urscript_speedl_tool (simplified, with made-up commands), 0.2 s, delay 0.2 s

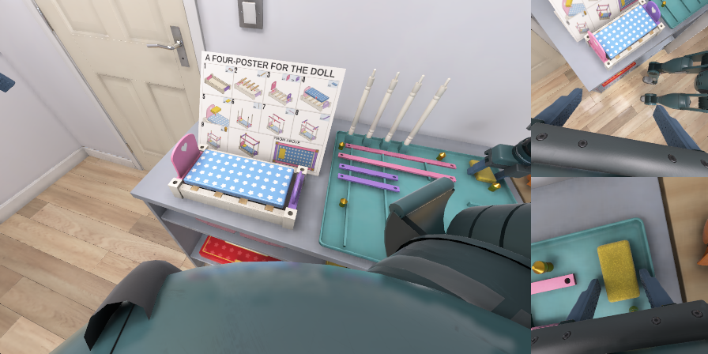R 667 474 421, 12 94 33, 95 -2 -31, 61. L -366 141 251, 41 90 17, 39 0 -92, 110. Base. Head -27 49. Camera 495, 0 76 65, 100 0 0

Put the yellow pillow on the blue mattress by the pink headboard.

right: speedl(in_tool([-0.002, 0.000, 0.002, 0.00, 0.00, 0.00]), a=5)
right: rq_move(207)
left: speedl(in_tool([0.000, 0.000, 0.000, 0.00, 0.00, 0.00]), a=5)
left: rq_move(0)
set_base([0.000, 0.000, 0.00])
set_head([0.00, 0.00])
